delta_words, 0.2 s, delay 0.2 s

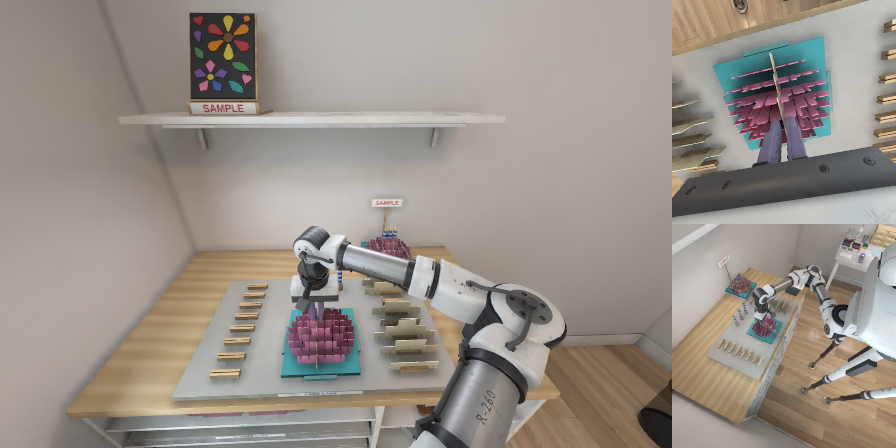R -50 497 398, 0 100 0, -100 0 -4, 9. Base. Camera 620, 0 49 87, 100 0 0

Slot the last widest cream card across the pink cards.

R up 5 away 1 tipaway 0 open 4 B500500500
